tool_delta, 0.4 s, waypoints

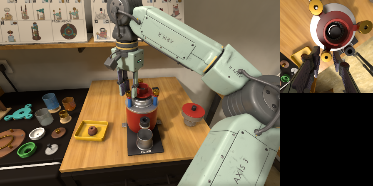R -37 268 395, 0 100 0, 82 0 -57, 30. Base. Head -1 35. Camera 475, 0 57 82, 100 0 0

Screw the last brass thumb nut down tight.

R500501500499500390500 E500500
